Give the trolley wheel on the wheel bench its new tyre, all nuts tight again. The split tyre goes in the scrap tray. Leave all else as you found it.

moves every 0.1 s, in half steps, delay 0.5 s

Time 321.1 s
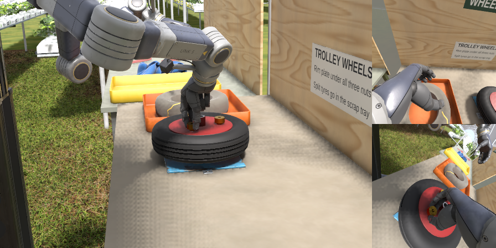C517 R501582537500600499469501595019t513530624i524565625m505563624r490540560l479539554e467516453 L499548643530573439408506462065t515493624i521413625m504413626r487413622l472411609e405558633

R498500499500594500500
R497500498498600499500t502528489m500488495
R496502500498608499500
R496502500500610500500t500520493i498489496m500491496r500501500
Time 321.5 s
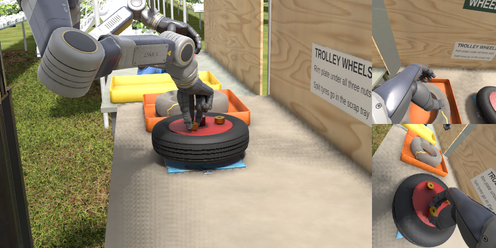C517 R500581536500600501546499589019t515531624i524564625m506566626r490541557l478541552e451525447 L499548643530573439408507462065t515493624i521413625m504413626r487413622l472411609e405558633

R497502501500592500500t500506498i500497499m500497499r500501500
R498502499497564501500t501499500i500501500m500501500r500499500e492534584
R498502499497532501500t501498500i500503500m500502500r500499500
Rt502497500i500504500m500503500
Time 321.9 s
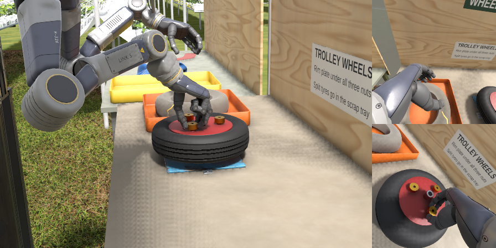C517 R501581537500600500593500536018t518531624i524564625m505564625r490542556l478541551e437544458 L499548643530573439408506462065t515493624i521413625m504413626r487413622l472411609e405558633

Rt501496500i500505500m500504500
Rt499493500i500505500m501506500r500498503l500499504
R497500498t497495500r500499506l500499503
R497500498500494500500l501498506
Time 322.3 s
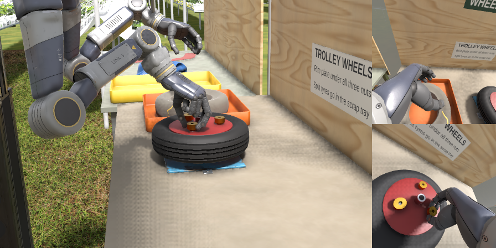C517 R501581537501600501598500481021t517529624i524565625m505565625r490543556l478541551e431558481 L499548644530573439408506462065t515493624i521413625m504413626r487413622l472411609e405558633

R497498498500474500500r500500503l501499504
R497498498500448500500r500500502l500500503
R498498496500418500500r500500502l500500502
R499498495500396500500r500500502
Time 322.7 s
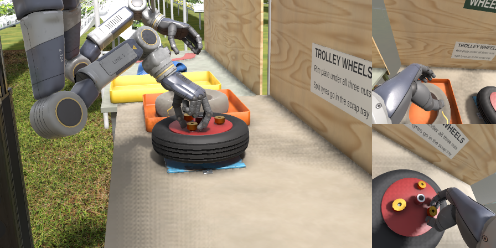C517 R501582537500600500597500477032t518523624i524571625m505571625r490540558l478541553e432558483 L499548643530573439408506462065t515493624i521413625m504413626r487413622l472411609e405558633

R500496496502394501500r500500502
R503496499502400501500r500500502l501500501
R502494504503406499500r500500502
R500496504503410499500
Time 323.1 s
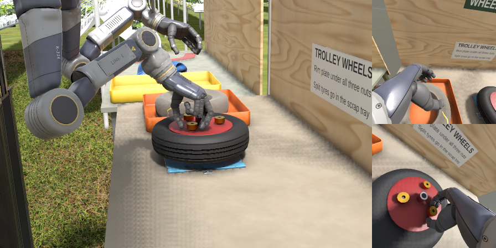C517 R500582537500600500600500505036t516521624i524572625m506572625r490540563l478540558e431556476 L499548644530573439408506462065t515493624i521413625m504413626r487413622l472411609e405558633

R500496504500414500500
R497498505502412501500
R490500508502408501500
R490500508502402501500m502508502
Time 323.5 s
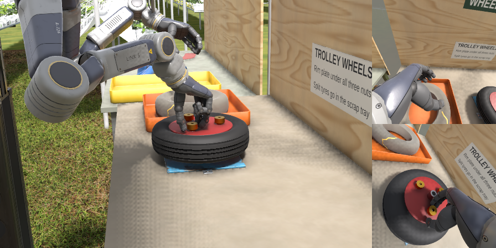C517 R501582536500600499568501573035t516521624i523571625m506572625r490540565l479539559e441538452 L499548643530573439408506462065t515493624i521413625m504413626r487413622l472411609e405558633

R490502508499392502500m502510502
R494502506499384502500
R498500503500380500500m500501500e590472591
R498500499500380500500m499498500
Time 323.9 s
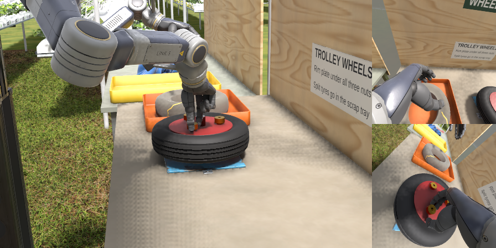C517 R502581535501600500510500599032t516521624i524572625m505565623r490540566l479539559e456521447 L499548643530573439408506462065t515493624i521413625m504413626r487413622l472411609e405558632

R498500499500382500500e569466599
R497498501500382500500t499506500i500494500m500494500
R497500501498382499500m500494500e542466590
R497500498498392499500t500509499i500496500m500495499r500500499l500500499
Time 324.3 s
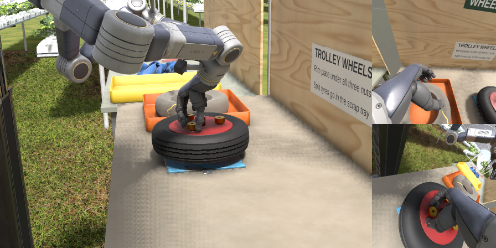C517 R501581537500600500434500575037t516521624i524572625m507575625r490540566l479539559e471519459 L499548644530573439408506462065t515493624i521413625m504413626r487413622l472411609e405558633

R498500499500416500500t500502500i500497500m500495500r500500501l500499500
R498500499500454500500t500498500i500496500m500495500r500500501
R498500496500504500500l500500501e500498500
R498500496501552498500t500504499i500498499m500498499r500500499e494508475
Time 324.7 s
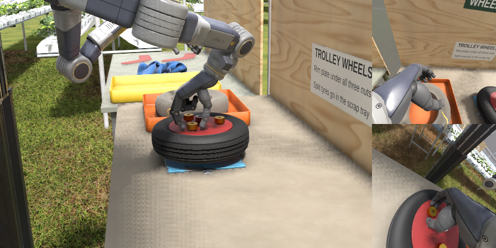C517 R501581537500600501400500496031t515524624i524570625m506571625r490540566l479539559e486512479 L499548643530573439408506462065t515493624i521413625m504413626r487413622l472411609e405558633

R499500497501590498500t501517496i499494498m500494497r500500497l500501498
R499500497500610500500t502526492i498489496m499490495l501500497e468530425
R498498496502618501500t503524492i498488496m499488495r500500497l501500497
R497498498502620501500t504526490i498487495m499487494r500500497l501501497e445530405
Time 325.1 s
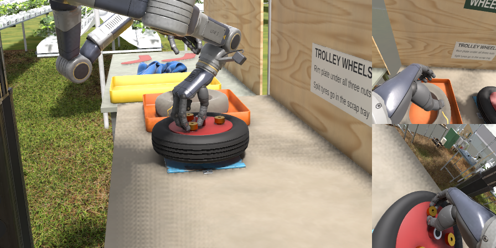C517 R501581537500600500414500449024t515526624i524566625m506565626r490540567l479539559e490508490 L499548644530573439408506462065t515493624i521413625m504413626r487413622l472411609e405558633

R496498500502618501500t504526490i498486495r500500497l501500497
R496496500500618500500t504527490i498485495m500485494r500500497l500500498e421528409
R496496500500620500500r500500497l500500498
R497496501500614500500e417518428
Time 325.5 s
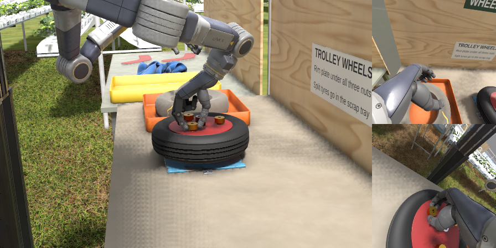C517 R501582537501600500401501515019t514530623i524564625m506564625r490540564l479539558e486512480 L499548643530573439408506462065t515493624i521413625m504413626r487413622l472411609e405558633

R497494501501604498500t504528489r500501497l500501498
R497496501501594498500e434524466
R500496500502590501500e434542486
R503498499501592503500t509528489m498485493r500501499l500501498
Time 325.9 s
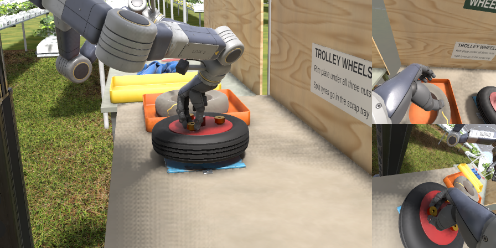C517 R501582537500600499450501587019t514530624i524564625m505564625r490540561l479540555e472518460 L499548643530573439408506462065t515493624i521413625m504413626r487413622l472411609e405558633

R505500499499592502500e442568524
R500500500497594501500m499483492r499501499
R497500498497596501500
R497500498500588500500t502515496i498493498m500492497
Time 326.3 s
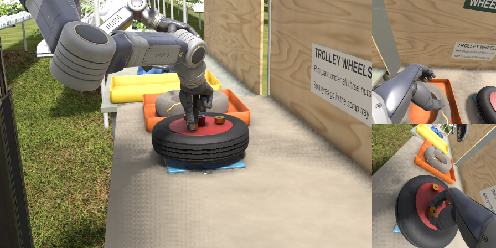C517 R500581537501600500523500597018t510530623i524562624m508565626r490541558l479541552e455523448 L499548643530573439408506462065t515493624i521413625m504413626r487413622l472411609e405558633

R496502500500572500500t499500500i500499500m501500500r501500500
Rt499498500i500501500m500502500
R497500498497486501500t499498500i500502500m500503500
R498500496497446501500t500497500i500504500m500503500
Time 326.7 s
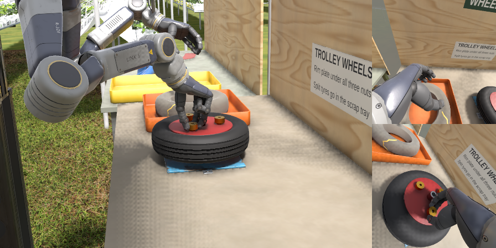C517 R501581537500600501574499567018t516530624i524563625m506563625r490542557l478541551e441538452 L499548643530573439408506462065t515493624i521413625m504413626r487413622l472411609e405558633

R500500496497420501500t500493500i500508500m500507500r500499502l500499501
R499498497499408502500t500494500m500506499r500497503l500499503
R498498499500406500500i499504500r499499506l500498506
R499498502500410500500t501499500
